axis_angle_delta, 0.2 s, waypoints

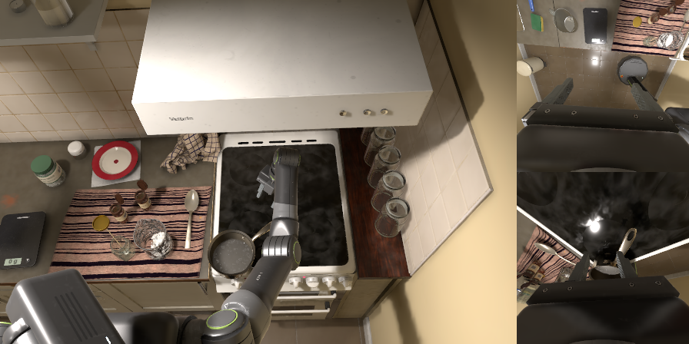R 604 -304 1051, -18 32 -93, -59 -79 -16, 50. L 396 564 1536, 0 0 -100, 0 -100 0, 110. Camera -21 -336 2293, 51 4 -86, -1 -100 -5

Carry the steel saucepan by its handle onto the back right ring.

right position: -2.8 -1.6 -1.6; rotation: 0.25 0.65 -0.72 13.9
left position: 0.0 0.0 0.0; rotation: 0.69 -0.73 -0.01 0.1
